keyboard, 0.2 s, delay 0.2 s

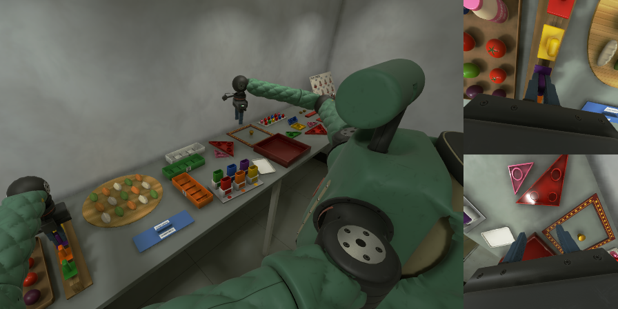R 51 514 1191, 0 100 0, -29 0 96, 60. L -559 632 457, 0 100 0, 74 0 67, 11. Base. Camera 1515, 1 54 84, 100 -2 0

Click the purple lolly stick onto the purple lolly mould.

L> d11 r48 w8 e2 x5
